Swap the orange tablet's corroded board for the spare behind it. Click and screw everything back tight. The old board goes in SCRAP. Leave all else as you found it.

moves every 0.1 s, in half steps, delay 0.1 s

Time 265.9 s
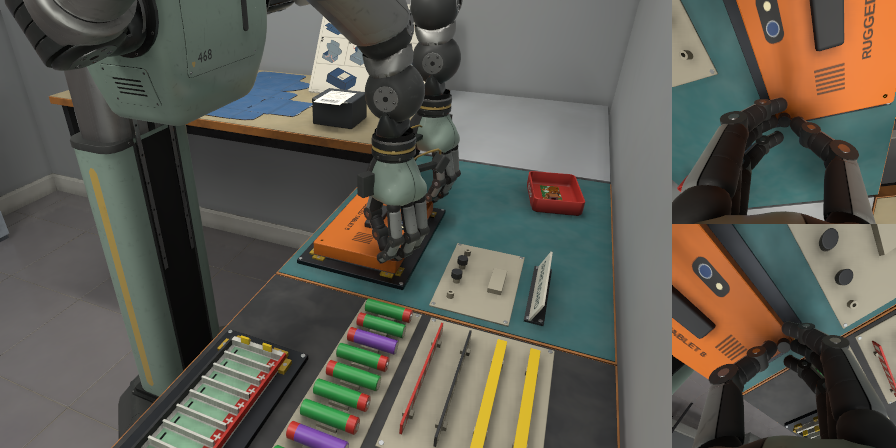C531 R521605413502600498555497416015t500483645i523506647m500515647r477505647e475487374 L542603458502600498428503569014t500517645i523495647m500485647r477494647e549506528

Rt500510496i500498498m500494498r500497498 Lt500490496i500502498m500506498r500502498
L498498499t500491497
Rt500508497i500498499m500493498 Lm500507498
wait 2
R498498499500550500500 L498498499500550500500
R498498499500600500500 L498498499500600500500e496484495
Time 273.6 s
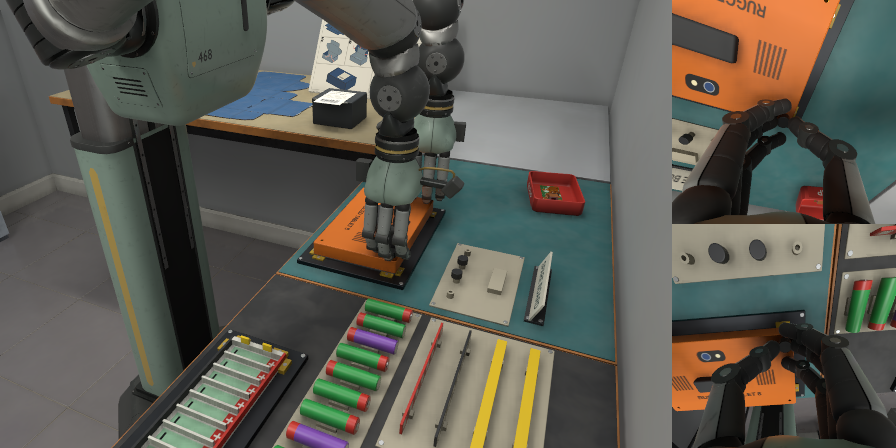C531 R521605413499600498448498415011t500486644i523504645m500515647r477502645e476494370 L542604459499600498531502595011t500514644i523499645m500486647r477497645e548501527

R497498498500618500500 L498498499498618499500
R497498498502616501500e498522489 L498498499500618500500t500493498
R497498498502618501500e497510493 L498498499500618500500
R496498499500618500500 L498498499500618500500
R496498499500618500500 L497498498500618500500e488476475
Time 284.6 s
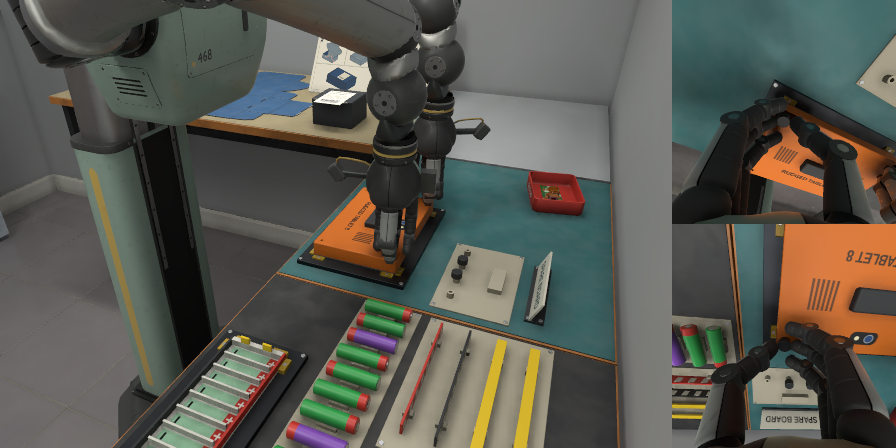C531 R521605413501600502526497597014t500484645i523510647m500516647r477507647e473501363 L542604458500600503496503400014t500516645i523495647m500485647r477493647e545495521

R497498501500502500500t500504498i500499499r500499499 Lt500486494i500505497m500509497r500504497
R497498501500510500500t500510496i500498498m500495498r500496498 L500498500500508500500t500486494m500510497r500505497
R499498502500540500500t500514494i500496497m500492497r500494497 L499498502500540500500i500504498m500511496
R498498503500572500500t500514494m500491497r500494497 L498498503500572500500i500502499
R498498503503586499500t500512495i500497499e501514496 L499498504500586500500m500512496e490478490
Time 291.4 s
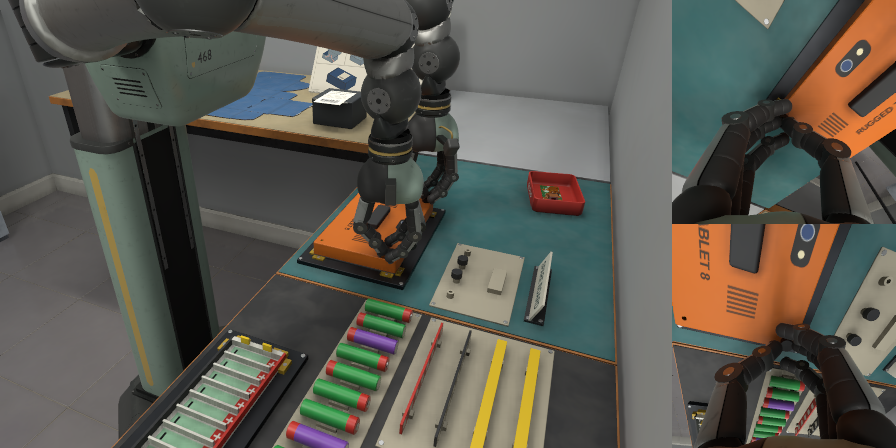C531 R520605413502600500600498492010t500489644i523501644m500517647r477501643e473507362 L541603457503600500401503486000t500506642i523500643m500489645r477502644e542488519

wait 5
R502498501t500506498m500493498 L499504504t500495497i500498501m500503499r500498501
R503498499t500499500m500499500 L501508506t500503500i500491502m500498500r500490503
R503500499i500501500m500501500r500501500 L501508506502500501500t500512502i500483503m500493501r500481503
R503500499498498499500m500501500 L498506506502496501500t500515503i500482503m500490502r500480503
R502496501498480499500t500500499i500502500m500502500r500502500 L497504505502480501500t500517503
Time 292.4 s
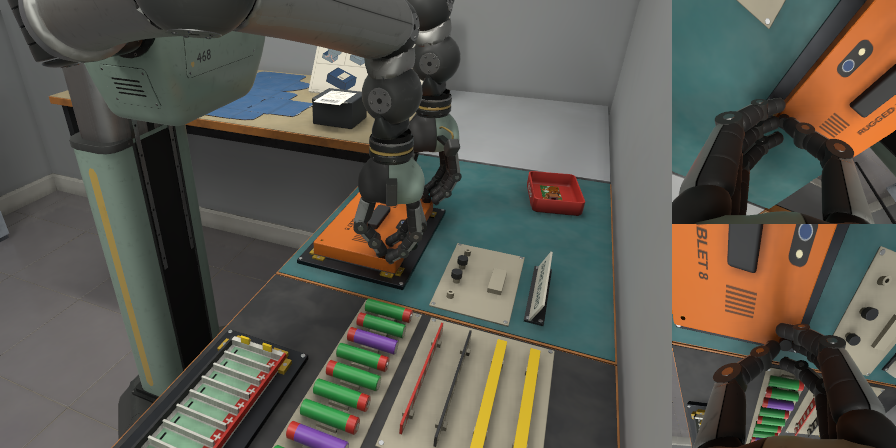C531 R520605413502600500600498492013t500486645i523501644m500517647r477500643e473507362 L542603458503600500401503485006t500509642i523489646m500486646r477490646e543489519

R500494500498460499500i500502500m500502500r500502500 L495500504500460500500t500517504
R500494500500450500500t500497499i500506501m500505500r500506501 L499496502500452500500t500508502i500497500r500497500
R497496501500450500500t500493499i500515502m500507499r500515502 L499498502500450500500t500501501
R497498501500450500500t500491499i500515502r500516502e499490502 L497498501500450500500t500498500
R497498501500450500500t500494500i500512501m500502499r500512502 L497498501500450500500
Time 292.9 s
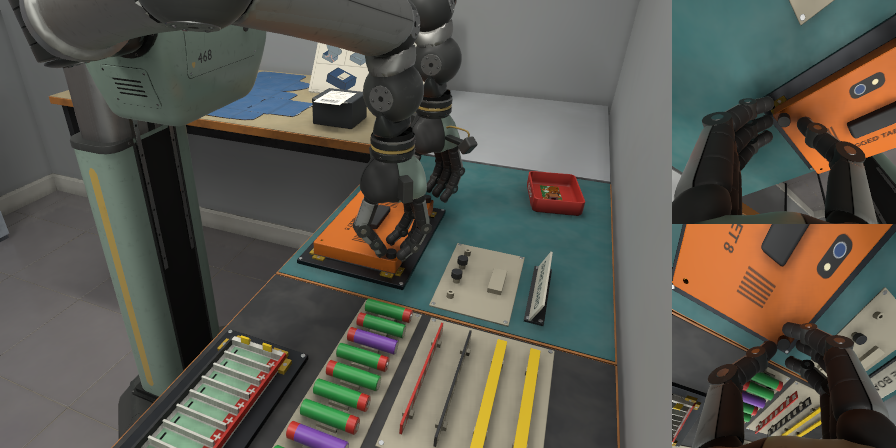C531 R520604413503600501595497531024t500481644i523511645m500523647r477510645e473506362 L542603458502600501414503448027t500524646i523479647m500480647r477480647e544491520

R499498502498450499500t500498501i500507501m500499500r500507502 L499498502501450498500
R497500501498450499500m500498500 L499498502501450498500
R499500502500450500500m500497500 L498498499500452500500
R499498502500450500500t500501500i500499500m500499500r500498500e503488507 L499500502500450500500t500497500i500502500m500502500r500502500
R499498502500450500500t500505500i500496500m500496500r500495500 L497500501500450500500t500494500i500506500m500506500r500505500
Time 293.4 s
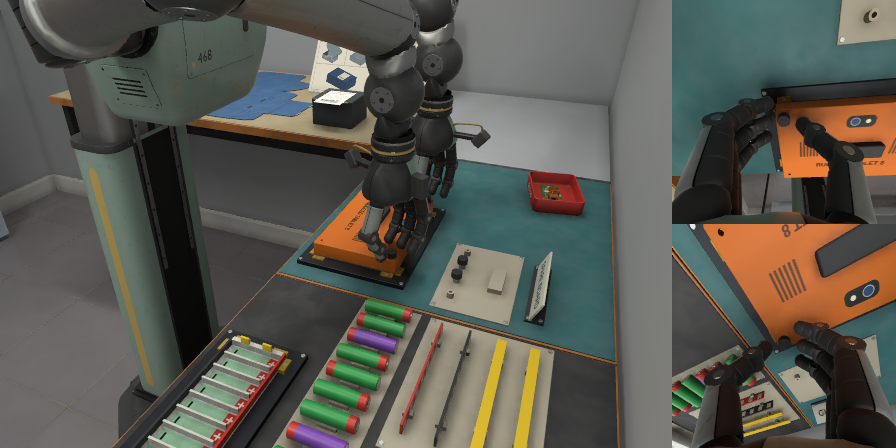C531 R520604413502600502570497571027t500477645i523520646m500522646r477520647e472504362 L542603458501600503448503415026t500523645i523479647m500479647r477479647e545494521

R497498501500450500500t500505500m500495500r500495500 L499498502500450500500t500494500r500505500e503506499
R499502502500450500500t500505500i500496500r500495500 L499500502500450500500t500494500i500506500m500506500r500505500
R499504502498454499500t500505500i500496500m500495500r500495500 L497504501500454500500t500494500i500506500m500506500r500505500
R497502501498472499500t500505500i500496500m500495500r500495500 L497504501500472500500t500494500i500506500m500503500r500505500
R497500501t500505500i500496500m500495500r500495500 Lt500499500i500506500m500501500r500506500
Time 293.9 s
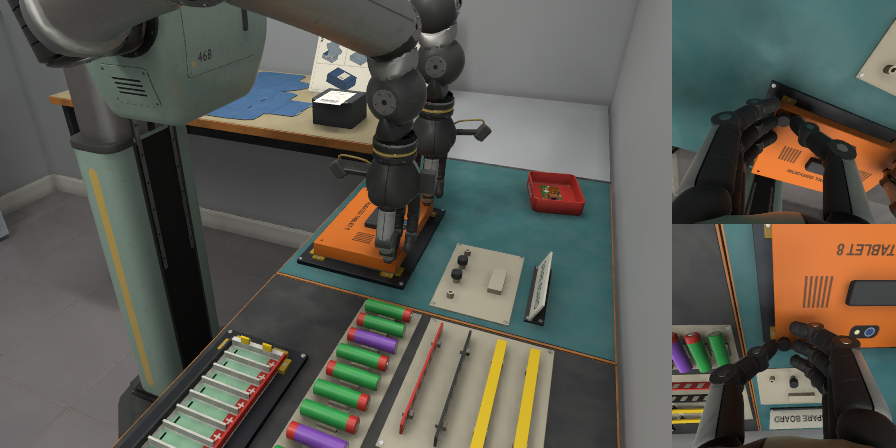C531 R520605413501600502532497595015t500484645i523514646m500516647r477513647e473501364 L541604458500600503490503401012t500515646i523488647m500485648r477486647e546497522

Rt500500499i500496500m500499500r500494500 Lt500500499i500506500m500501499r500506500
Ri500496501r500494500 Li500506500r500506500
Rt500500499i500496500m500500499 Lt500497499i500501499m500503499r500501499
Ri500495500 Lt500492497i500502498m500506498r500502498
Ri500499500m500499500 Lt500487495i500504497m500509497r500504497
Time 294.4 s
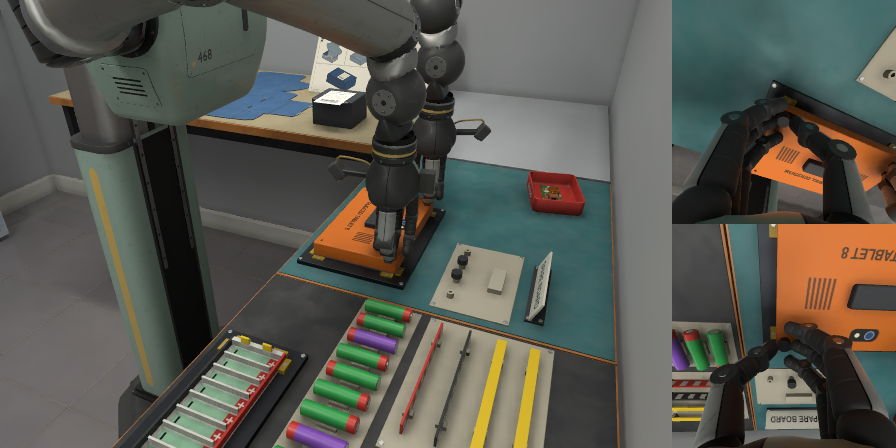C531 R520605413501600502531497595014t500484645i523509647m500516647r477505647e473501364 L542604458500600503492503400012t500515645i523494646m500485647r477493646e546497522

R499498502500502500500t500506498i500498498m500496499r500497498 L499500502498502499500t500484493i500506497m500511496r500506497
R499498502500512500500t500511496i500496498m500493498r500494497 L499500502500512500500
R499498502500550500500t500514494i500494497m500491497r500493497 L498500503500550500500r500502499
R499498502502592501500e501516496 L498500503500592500500t500487494m500512496
R499498502503610499500m500490497 L499498504500612500500
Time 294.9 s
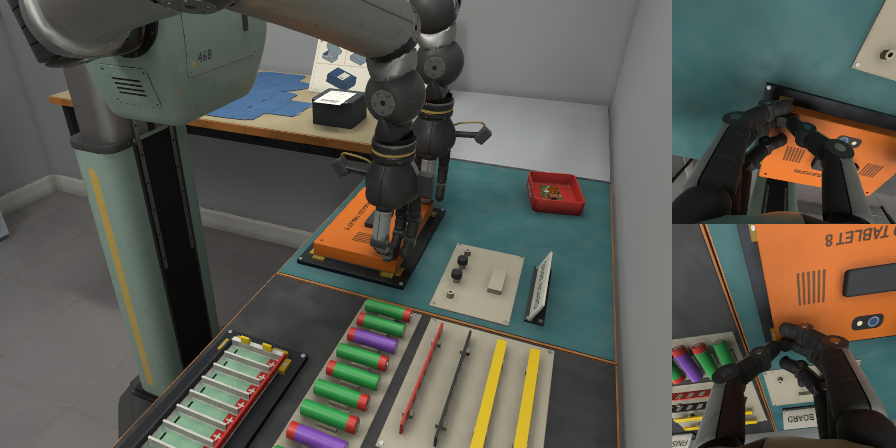C531 R520605413502600502555497584011t500487644i523503644m500516647r477499644e473502363 L541604458501600502466502406010t500512644i523500643m500484647r477498643e546497521

R501498503501616498500r500498499 L499500504500618500500e488474489
R501498503500618500500i500499500e504516498 L499500504500620500500
R502498501500610500500t500511496m500489496 L499500504500612500500t500488495m500513495
R502498501500568500500 L500500507500570500500m500513495
R502498501500526500500i500499500
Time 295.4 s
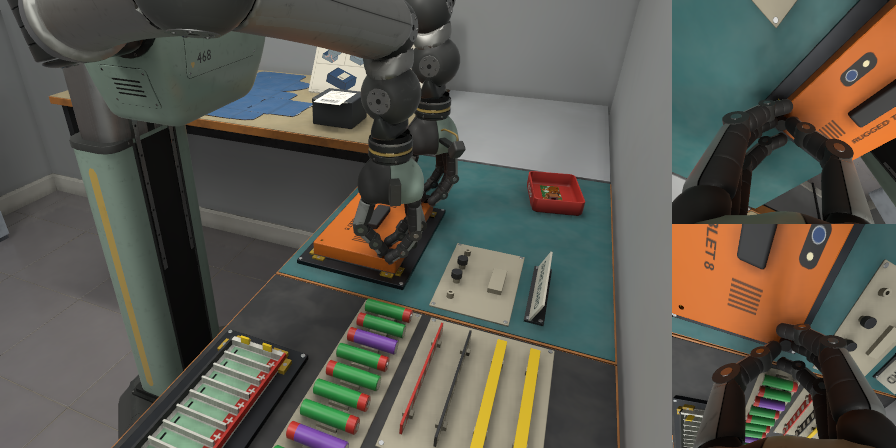C531 R520605413503600500600497496010t500488644i523501644m500516647r477497643e473507362 L541604457503600500402503481007t500510644i523500643m500485647r477499643e543490519

Rm500488496
Rr500499500 Lt500494498i500498501m500509497r500498501
Rt500511495i500499500 L501500503500500500500t500498499i500496502m500507497r500496502
Lt500499500i500495502m500506498r500496502
L499500504
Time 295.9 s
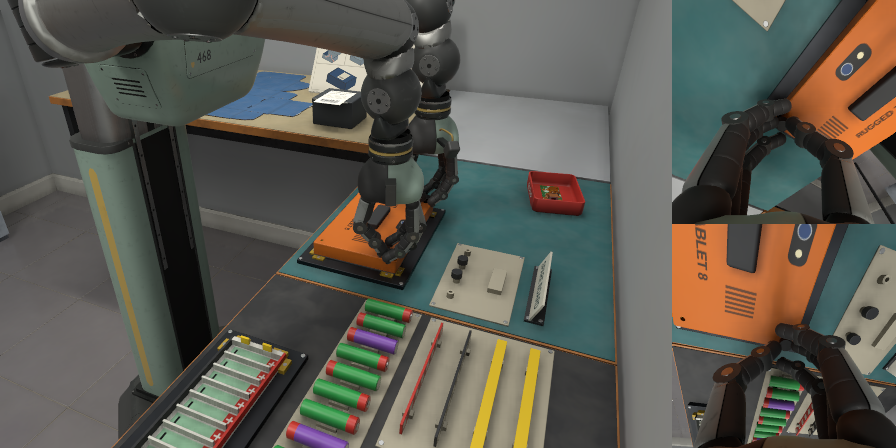C531 R520605413503600500600497491010t500488644i523500644m500516647r477496643e473508362 L541604457503600500401503485007t500511644i523498644m500486647r477496644e543489519

hold
L499500502500500500500t500497499
hold
Rm500487496 Lm500504499
hold
L499498502
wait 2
L499500502
hold
Rt500506498m500493498 L499500504t500498499m500503499
Rt500501500m500499500 L499502509t500499500m500501500
Rt500499500i500501500m500501500r500501500 L499502512503500499500t500501500m500499500
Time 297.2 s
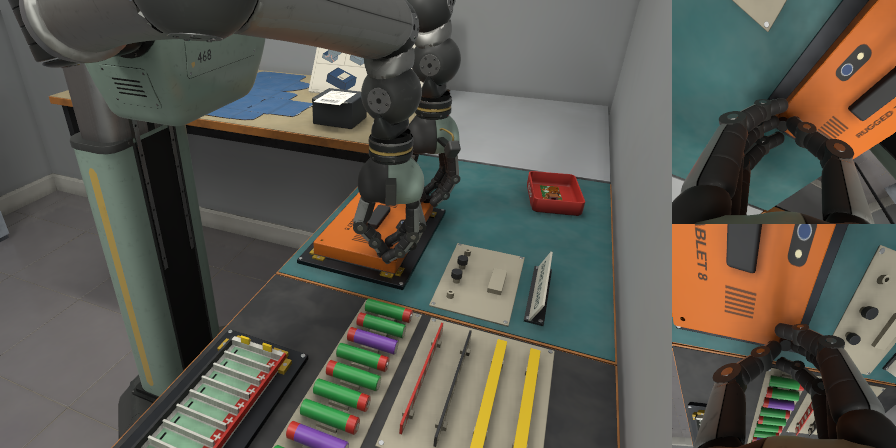C531 R520605413503600500600497491010t500488644i523500644m500516647r477496643e473508362 L542603457503600500401503485007t500512645i523495645m500487647r477495645e543489519

L498502511503502499500t500501500i500499500r500499500
R502498501500490500500t500500499i500502500m500501499r500502500 Lt500501500i500498500m500499500r500498500
R500494500500470500500t500500499i500502500m500502499r500502500 Lt500501500i500497500m500499500r500498500
R499494502498454499500t500496499i500505500m500505500r500505500 Lt500504499i500495500m500496499r500495500
R499496502498450499500t500491500i500514502m500507500r500514502 Lt500509499i500488501m500492499r500489501
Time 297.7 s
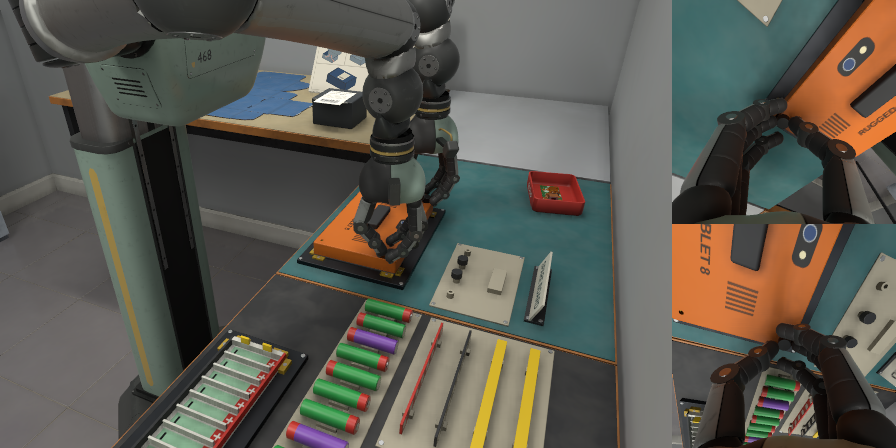C531 R520604413503600500600497501015t500485644i523501643m500517647r477497643e473507362 L541604458503600500401503486013t500515645i523494645m500484647r477493645e543489519

R499498502500448500500t500490501i500516503r500520503 Lt500510499i500488501r500488501
R497498501500450500500t500494501i500514503m500502500r500517503e499490502 Lt500506500m500497500r500491501
R497498501500450500500t500499501m500499500r500511502 Lt500502501i500495501
R499498502498450499500t500501500m500498500 Lm500502500
R499498502498450499500i500502500m500498500 Lt500499500
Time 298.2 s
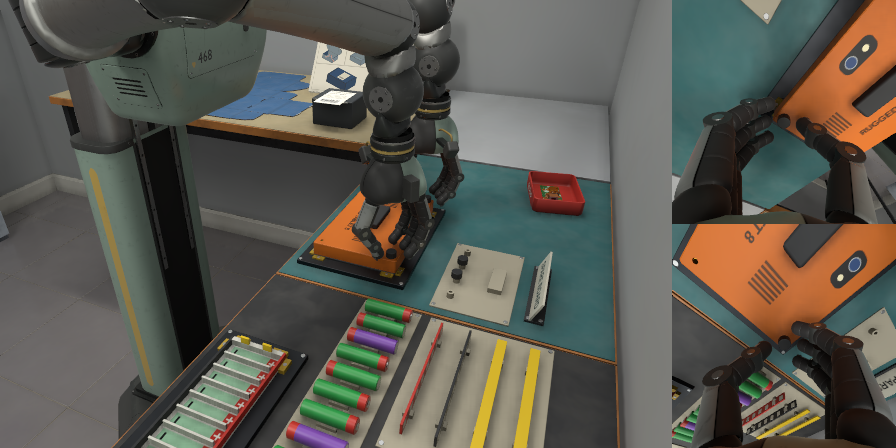C531 R520604413503600502588497548029t500476645i523518647m500523647r477518646e472505362 L541604458503600501401503486028t500523644i523481646m500478646r477481646e543489519

R497500501500450500500 Lt500499500
R497500501500450500500t500503500i500496500m500497500r500497500e503490507 Lr500499500
R497498501500450500500t500505500i500495500m500494500r500495500
R499498502498450499500i500495500r500495500
R500502500498450499500t500505500i500495500m500494500r500495500
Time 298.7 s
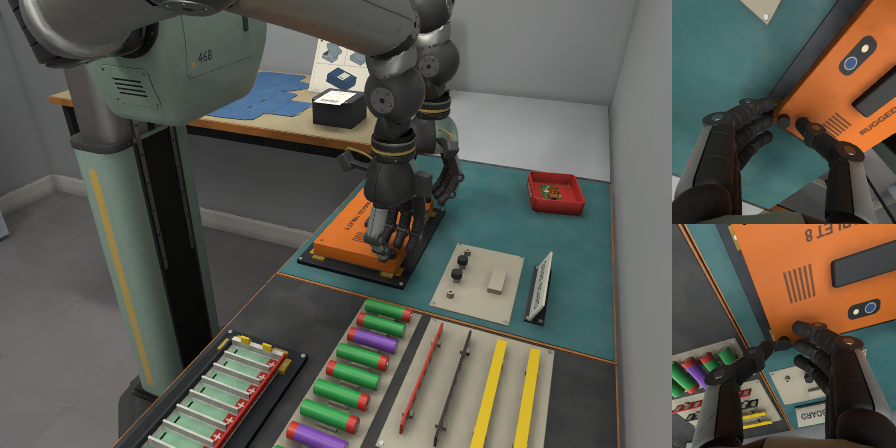C531 R520604413502600503556497583022t500479645i523517647m500519647r477517647e472502363 L541604458503600501401503486026t500523645i523480647m500479646r477480646e543489519

R499504502500460500500t500505500i500495500m500494500r500495500
R499502502500480500500t500505500i500495500m500499500r500495500
Rt500505500i500494500r500495500
R497500501t500499500i500494500r500495500
Rt500499500i500494500r500495500
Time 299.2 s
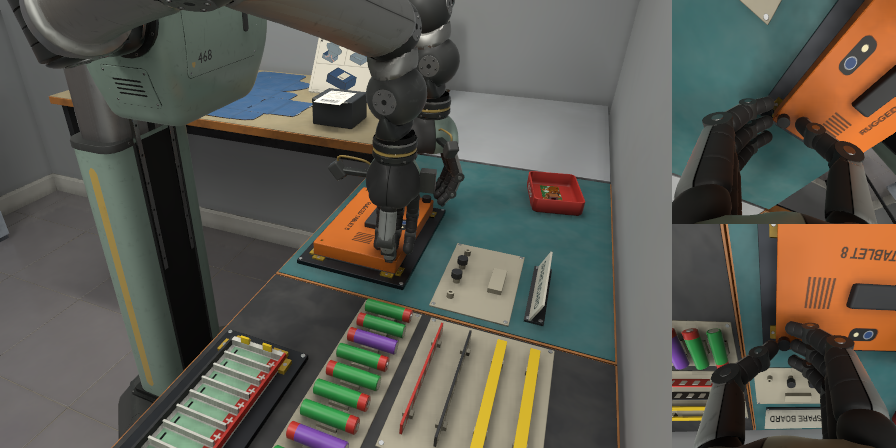C531 R521605413501600503530497595013t500485645i523510647m500515647r477510647e473502363 L541604458503600501401503486026t500522645i523480647m500479646r477479646e543489519

Rt500504499i500499499m500497499r500499499
Rt500511496i500497498m500493498r500497498
Rt500517493i500494497m500490497r500494497
R499500502500506500500t500518492i500493497m500489496r500493497
R498500503500546500500m500488495
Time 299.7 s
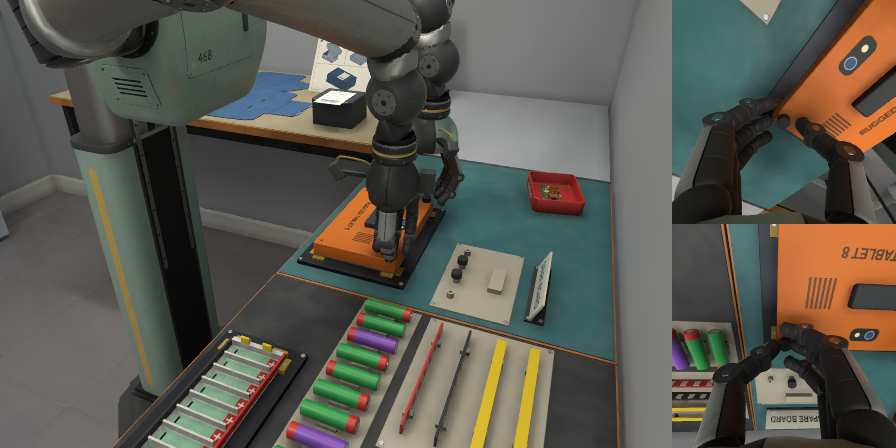C531 R520605413501600503530497595010t500487645i523504645m500515647r477504645e473502363 L541604458503600501401503486026t500522645i523480647m500479646r477479646e543489519

R499498504502590501500m500486495e502516497
R499498504503612499500m500485495
R499498504501620498500e502518497
R502498504500620500500
R502498504502614501500
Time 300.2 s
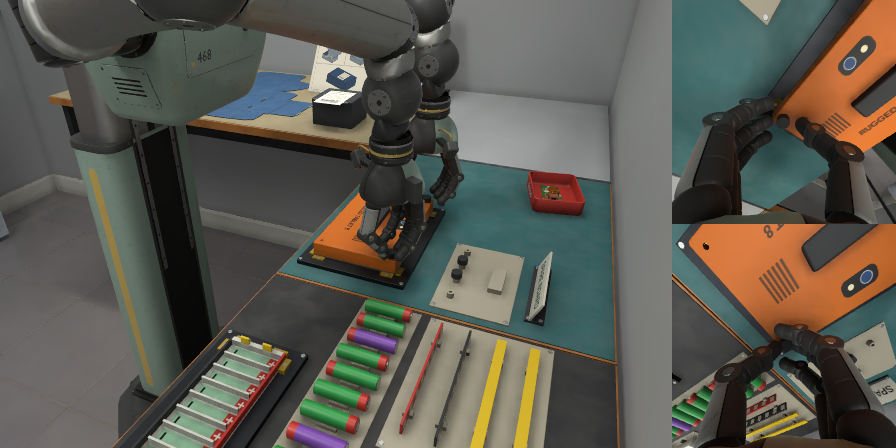C531 R520605413503600501589497546010t500489644i523499643m500516647r477499643e472505362 L541604458503600501401503486026t500522645i523480647m500479646r477479646e543489519

R503500502501576498500e503512499
R503500499501530498500
R503498502
Rm500484494r500499500
R499498502500500500500
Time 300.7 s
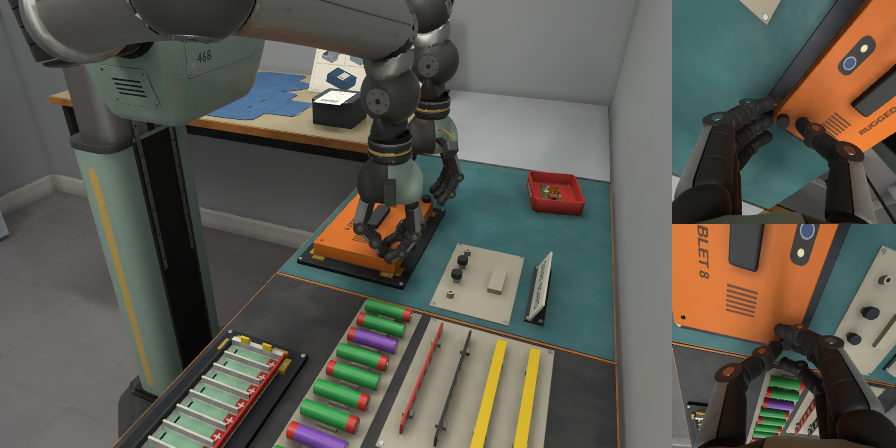C531 R520605413503600500600497492010t500489644i523499643m500517648r477499643e473508361 L541604458503600501401503486026t500522645i523480647m500479646r477479646e543489519

hold
Rt500514494i500499500m500483494
hold
R499498502
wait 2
Ri500499500m500481493r500499500
hold
Rt500507497m500490497
R503500502t500501500i500501500m500500501r500501500e504492505
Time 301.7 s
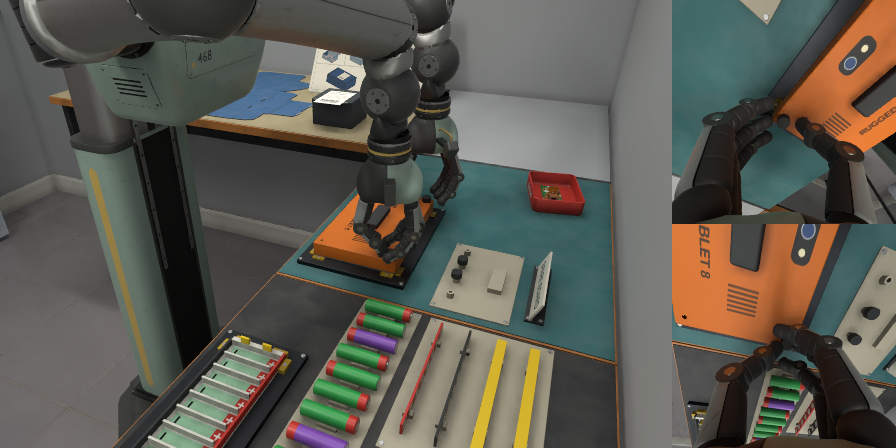C531 R519605413503600500600497492009t500490644i523497643m500517648r477498643e472508361 L541604458503600501401503486026t500522645i523480647m500479646r477479646e543489519

R506500502t500499500m500501500e506486509
Ri500502500r500502500e504486508
R503498502498490499500t500501499i500502500m500501499r500502500
R501496503498470499500t500501499i500502500m500502500r500502500
R501494503500454500500t500497499i500506501m500505500r500506501e499488502
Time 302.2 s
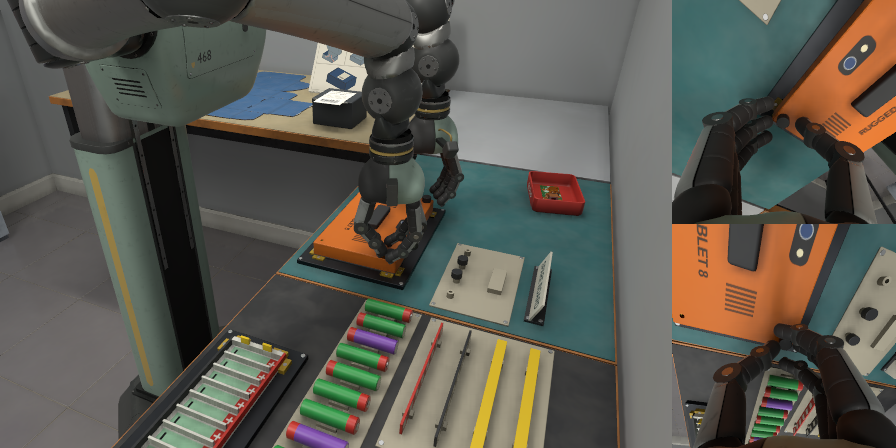C531 R520605413503600500600497495014t500486645i523499643m500518648r477499643e473505363 L541604458503600501401503486026t500522645i523480647m500479646r477479646e543489519

R499496502500450500500t500492499i500515502m500507499r500515502
R499498502498450499500t500489499i500518503r500517503
R497498501500450500500t500493500i500515502m500502499r500514502 L499500502
R497498501500450500500t500498501m500499500r500508502
R497500501500450500500i500504501m500498500r500504501e501488506
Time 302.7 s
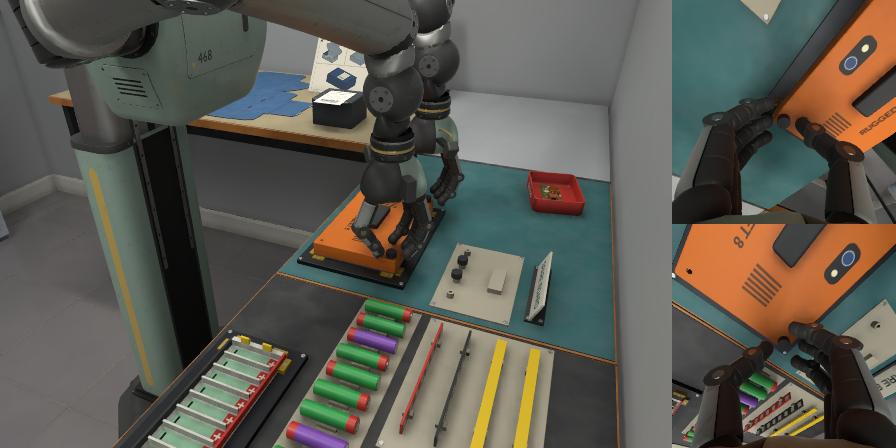C531 R520604413503600501592497540029t500477644i523516646m500525647r477516646e473502363 L542604458503600501401503486026t500522645i523480647m500479646r477479646e543489519

R499500502498450499500m500497500
R499498502498450499500m500497500e502500501
R499498502500450500500t500503500i500497500m500497500r500497500
R498498499500450500500t500506500i500495500m500494500r500495500
R498500499500450500500i500495500
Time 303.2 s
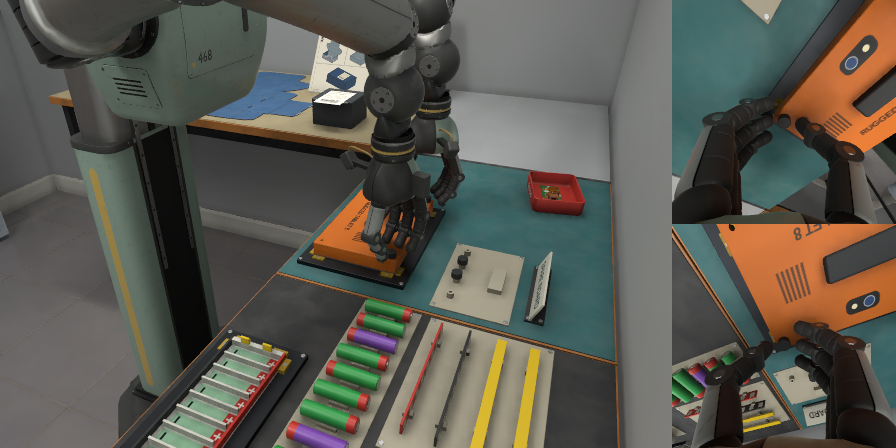C531 R520604413502600502563497578025t500478645i523519647m500521647r477519646e473501363 L542604458503600500401503486026t500522645i523480647m500479646r477479646e543489519

R499502502500450500500t500506500i500495500m500494500r500495500
R499502502498462499500t500506500i500495500m500494500r500495500
R499502502498482499500t500506500i500495500m500494500r500495500
Rt500500499i500495500m500499500r500495500
Rt500500499i500495500m500500499r500495500
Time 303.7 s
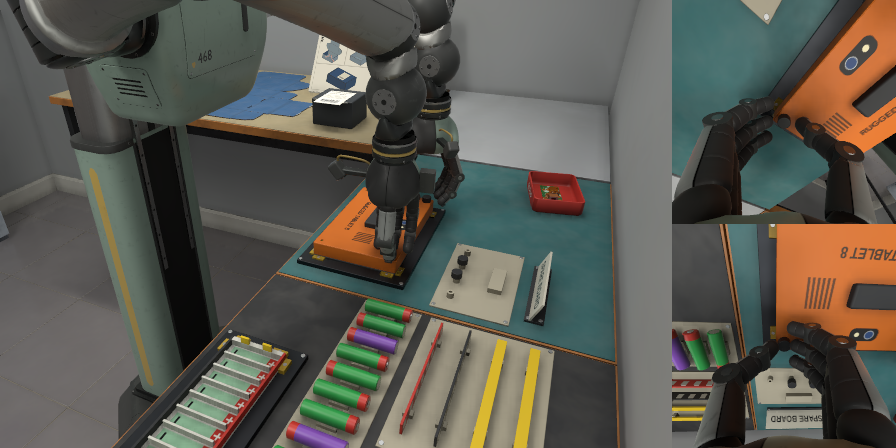C531 R520605413501600502530497595012t500485646i523512647m500515648r477512647e473500364 L542604458503600500401503486025t500522645i523480647m500479646r477479646e543489519

Ri500495500r500495500
Rt500502500i500499500m500497499r500500499
Rt500508497i500498498m500494498r500498498
R497498501500528500500t500515494i500495497m500491497r500495497
R497498501502574501500t500518491i500493496m500488496r500493497e499514494
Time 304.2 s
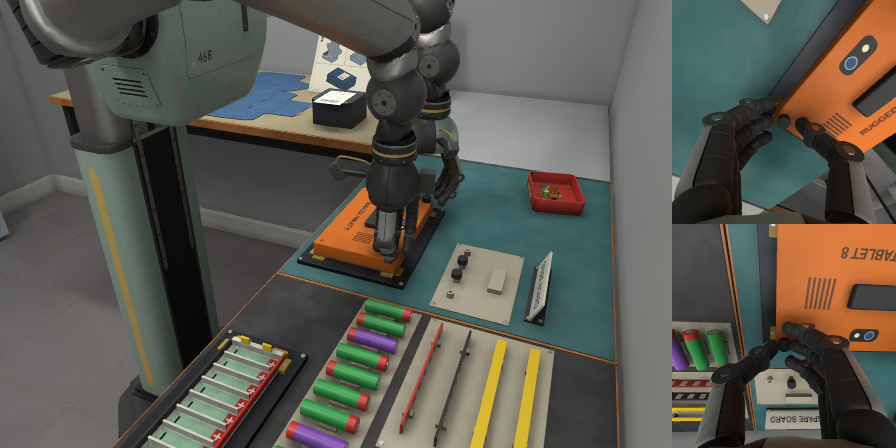C531 R520605413501600502531497595012t500485645i523507646m500515647r477507646e473500364 L542604458503600501401503486025t500522645i523480647m500479646r477479646e543489519

R499498502503606499500t500517492
R499498504501616498500t500515493m500486495e502520494
R499498504502620501500
R501500506502618501500t500513494i500499500m500485494e507520500
R500500507501592498500m500484494
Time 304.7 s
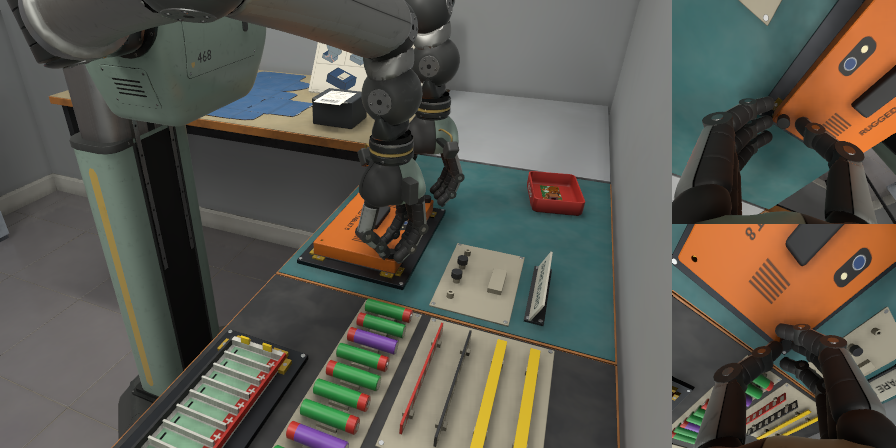C531 R520605412503600501594497533009t500490643i523500643m500516648r477500643e472504362 L541604458503600501401503486025t500522645i523480647m500479646r477479646e543489519

R502500508501544498500
R503500507
Rt500511495
hold
R499498502500500500500
hold
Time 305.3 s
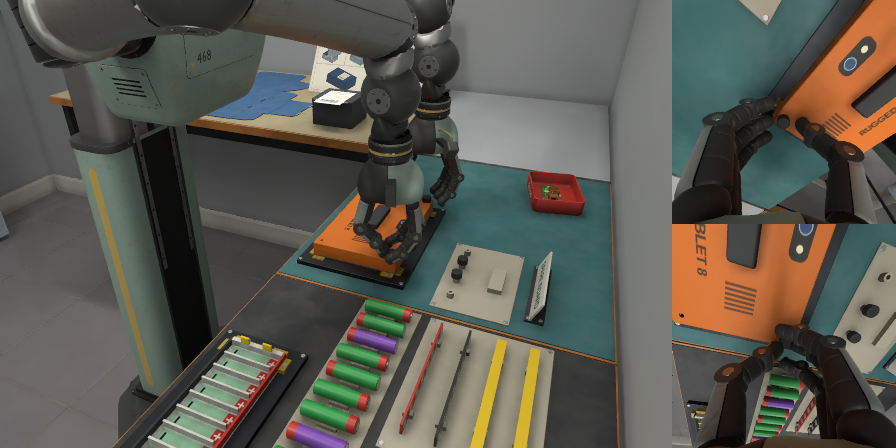C531 R520605412503600500600497492007t500490643i523499643m500515647r477500643e473506362 L541604458503600501401503486025t500522645i523480647m500479646r477479646e543489519

Rm500484494r500499500
Rt500509496
R499498502t500508497i500501501m500485494r500501501
Rr500501501
hold
Rt500504499i500502501m500487495r500502501
Rt500500501i500504502m500489497r500504502
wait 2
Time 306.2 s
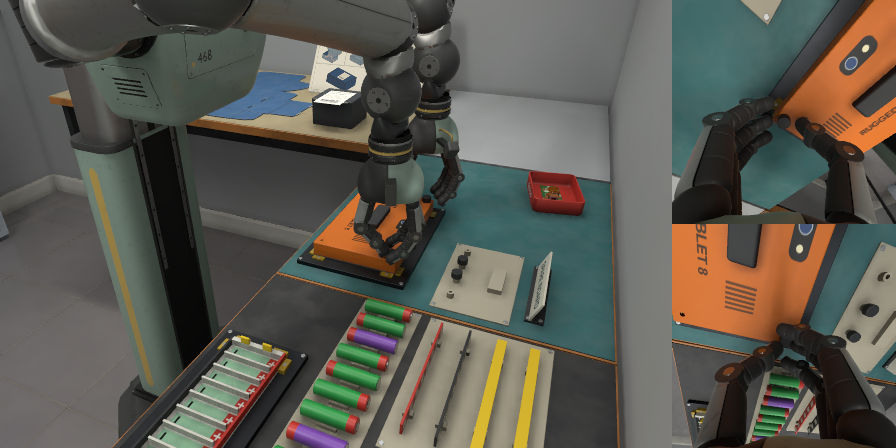C531 R520604412503600500600497492008t500490644i523502644m500515647r477502644e472506362 L542604458503600501401503486025t500522645i523480647m500479646r477479646e543489519

hold
Rt500501499m500493497r500501500
Rt500501500m500497499
Rt500499500m500501500r500499500
Rr500501500
Ri500501500m500501500
Rt500498500i500502500r500502500
Rt500496500i500504500m500502500r500503500
Rt500492500i500509500m500505499r500509500
Rt500490500i500513501m500508498r500513501
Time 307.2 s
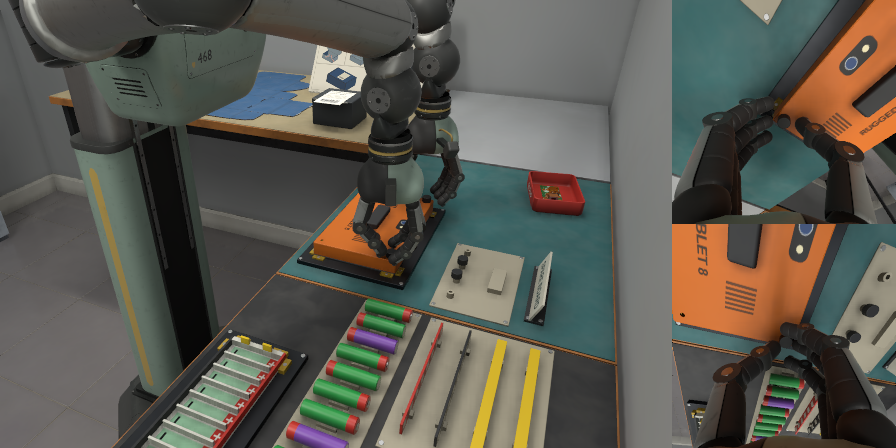C531 R520604412503600500600497492013t500487644i523506645m500518648r477506645e472506361 L542604458503600500401503486025t500522645i523480647m500479646r477479646e543489519

Rt500493500i500512501m500505499r500512501
Rm500501499 Lt500500501
Rm500498500
R499496502500498500500 L497498501500498500500
R502484501500488500500m500498500 L499484497500488500500
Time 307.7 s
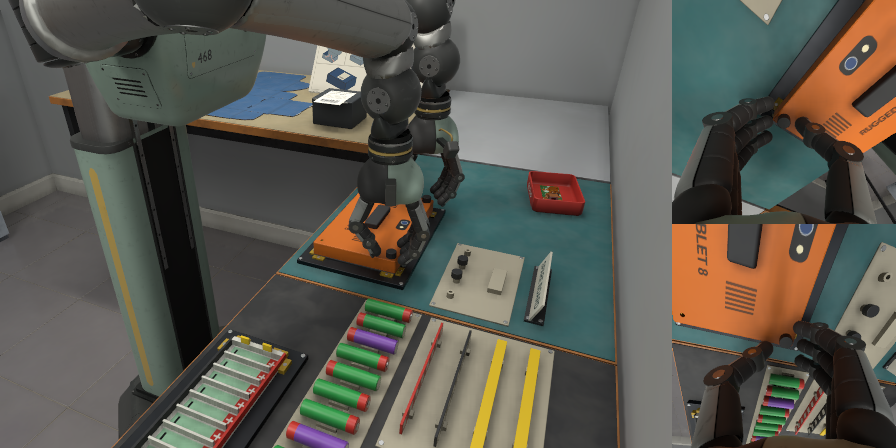C531 R520605412503600500600497492027t500478645i523520646m500523646r477520646e472506361 L542604458503600500401503486025t500522645i523480647m500479646r477479646e543489519

R504474501500472500500 L501470491500474500500
R508476491498442499500 L503474478500444500500t500500499
R512486479498412499500e491480499 L505488462500414500500
R512494472500396500500e491482499 L507496454501400498500
R513498470500392500500e493482500 L509498452501396498500
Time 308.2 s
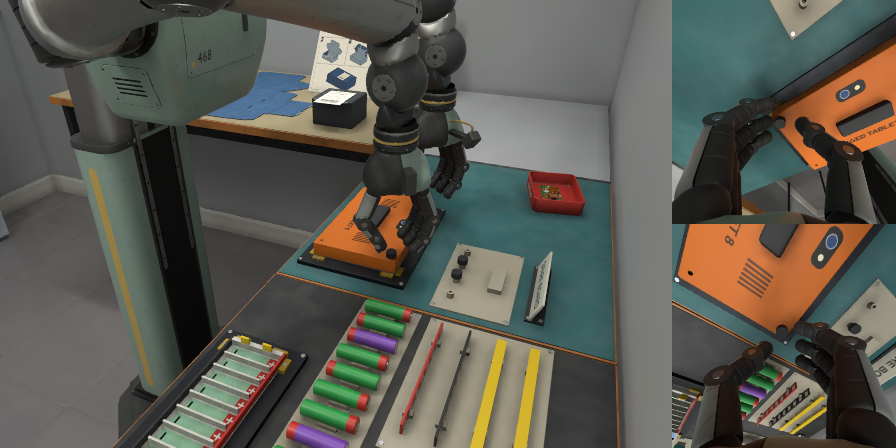C531 R522600410503600501594497534025t500478645i523520646m500521647r477520646e471502361 L542599453502600501415502447025t500522645i523480647m500479646r477479646e543490517

R515498471498392499500 L507500454500396500500
R514498473498392499500 L507500454498396499500
R514498473498394499500e500482507 L508498457499398497500
R514498473498394499500e504480512 L506498456501398498500
R514498473498392499500e505482513 L507498454500396500500e490518454
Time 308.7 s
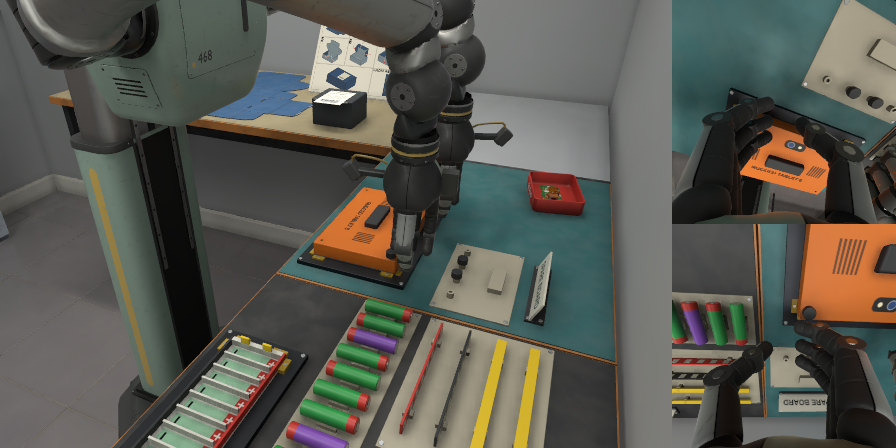C531 R526600402501600503520497598025t500478645i523520646m500521647r477520646e469497362 L545599440500600503498503400025t500522645i523480647m500479646r477479646e543499506

R514498473498392499500e507482515 L507500454498396499500e486510456
R514498473498392499500e509480518 L509500455499396497500e485510455
R514498473498394499500e509496511 L507502454500400500500e484516453
R518500464498410499500e508516498 L510510444498428499500e478524444
R521504456498434499500e508524496 L510520436498462499500
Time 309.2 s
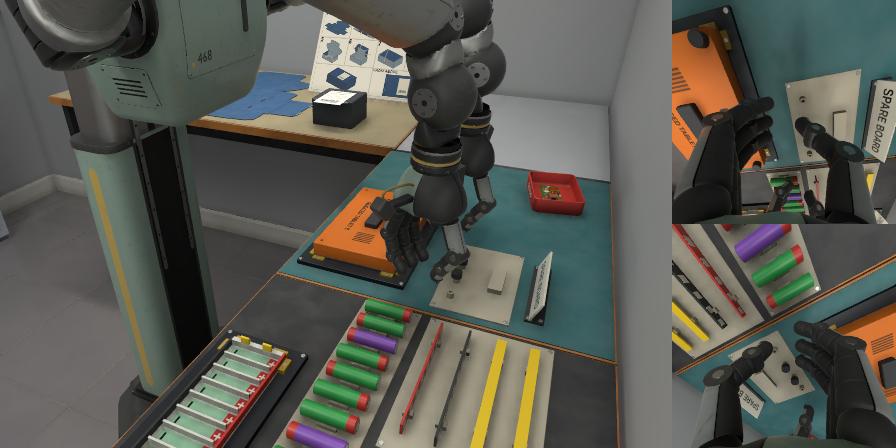C531 R530600394499600502427498568025t500478645i523520646m500521647r477520646e470493365 L547600427497600502582503443025t500522645i523480647m500479646r477479646e540502495

R518512459500462500500e511526498 L507528451500484500500
R513520470500486500500e511528498 L504532476
R506516487e508522498 L502522494
hold
hold
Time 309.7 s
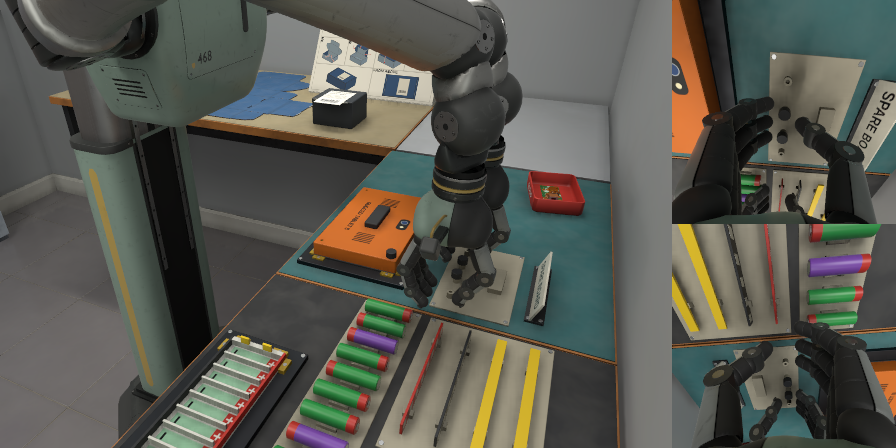C531 R535604384498600502409497542025t500478645i523520646m500521647r477520646e471498363 L549607416497600502591504458025t500522645i523480647m500479646r477479646e535510483

hold
hold
hold
R501498503
R501498506 L499498504
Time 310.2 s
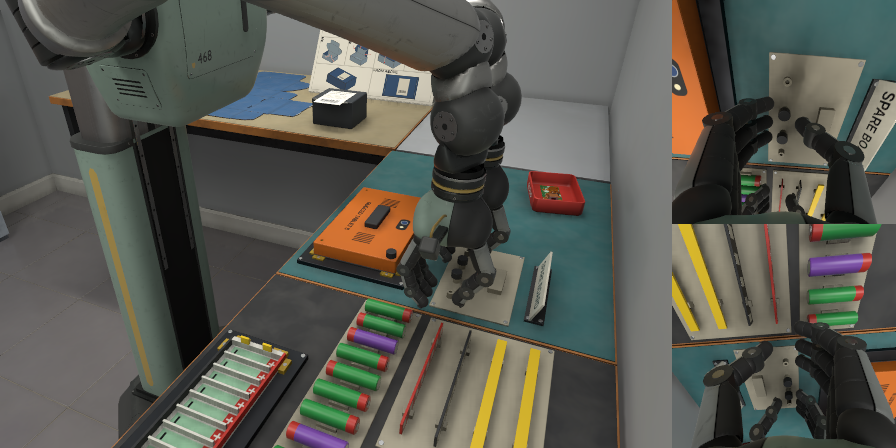C531 R535604385498600502409497542025t500478645i523520646m500521647r477520646e471498363 L549607416497600501591503458025t500522645i523480647m500479646r477479646e535510484

hold
hold
hold
L499502504498498499500
L501506506
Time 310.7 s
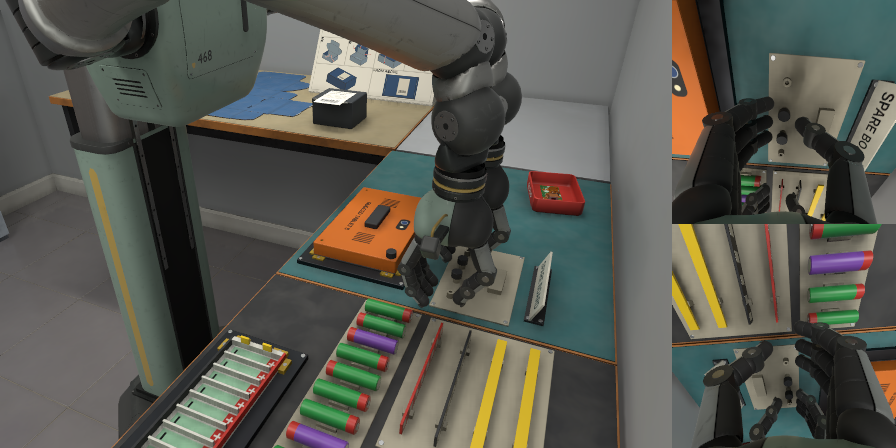C531 R535604385498600502409497542025t500478645i523520646m500521647r477520646e472499364 L549607416497600501591503458025t500522645i523480647m500479646r477479646e535510484

L501510506
L499510504
L498508503
L499506502t500499500i500502499m500501500r500501500
Lt500496500i500506500m500504500r500504500
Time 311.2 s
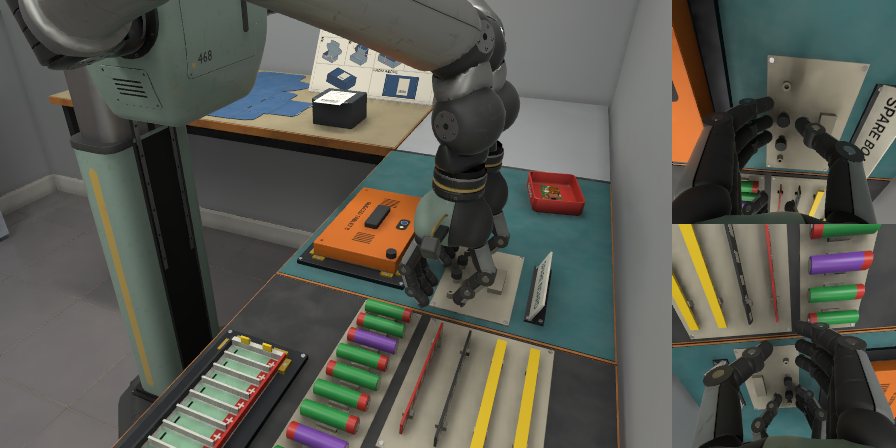C531 R535604385498600502409497542025t500478645i523520646m500521647r477520646e472499364 L550610416498600501591502458025t500522645i523480647m500479646r477479646e536511484

L498500503i500505500
Lt500496500i500505500m500504500r500504500
Lt500496500i500505500m500504500r500504500
Lt500496500i500505500m500504500r500504500
Lt500496500i500504500m500504500r500504500
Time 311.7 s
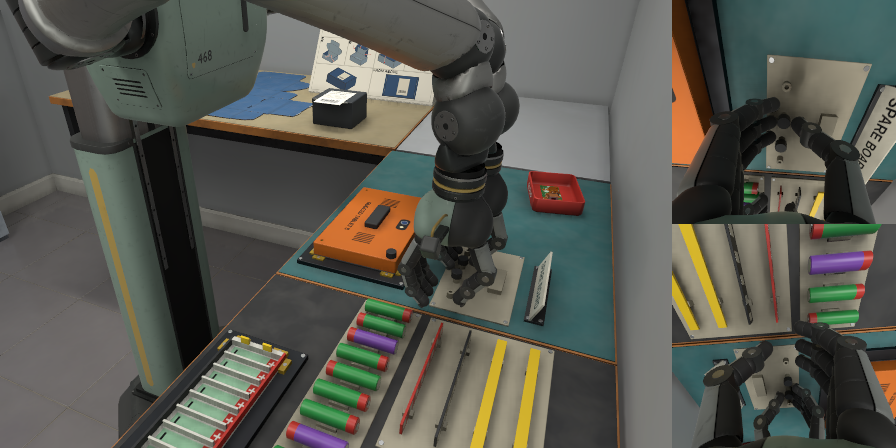C531 R535604385498600502409497542025t500478645i523520646m500521647r477520646e472498364 L550610416498600501591502458015t500517645i523487647m500485646r477485646e536512484

Lt500501500m500499500r500504500
Lt500498500m500501500r500500499
Lt500495498i500502499m500503499r500501499
Lt500491496i500504498m500505498r500502499
Lt500491496m500506498
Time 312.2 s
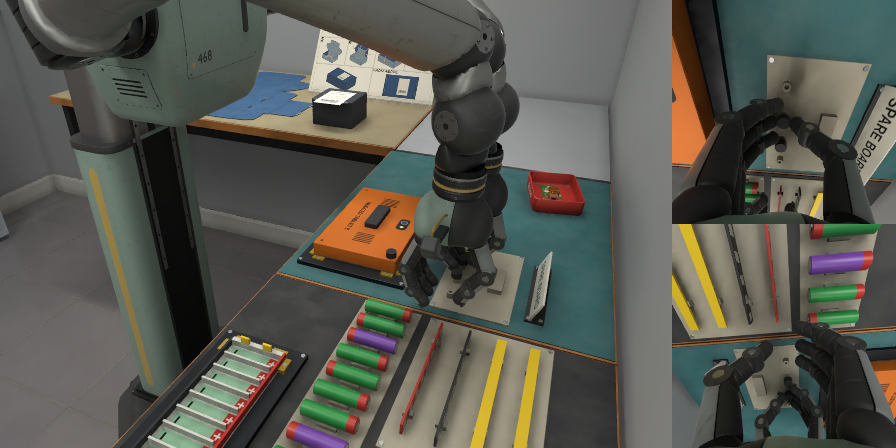C531 R535604385498600502409497542025t500478645i523520646m500521647r477520646e472499364 L550610416498600501591502458012t500515645i523491646m500485647r477488646e536511484

L498494503t500493497i500503499m500507498r500503499
L495474507t500494498m500508497
L490454515500498500500m500509497
L474452541500492500500t500495499
L459458566500482500500e526460564
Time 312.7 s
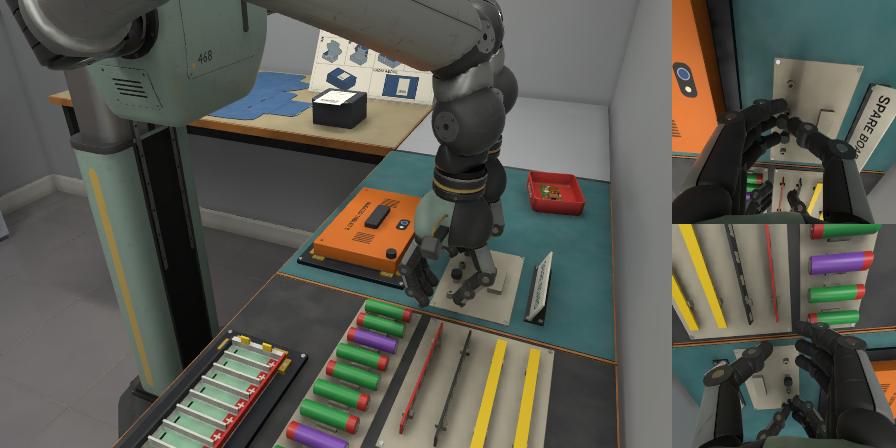C531 R535604385498600502409497542025t500478645i523520646m500521647r477520646e472498364 L548604418498600501591502460011t500513643i523494645m500484647r477491645e536508486

L453474575500452500500e527470570
L454490570500420500500e528496565
R502500511 L456498567500404500500
R510500524 L454498570501396503500
R518500541 L453498572501394503500
